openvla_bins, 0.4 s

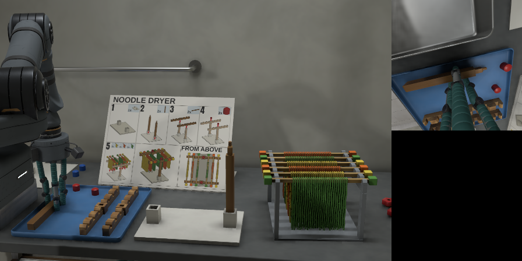R -397 206 1418, 1 97 26, -36 -24 90, 30. Base. Camera 581, -2 -97 -26

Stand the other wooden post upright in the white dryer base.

128 118 125 129 130 127 3 128 128 128
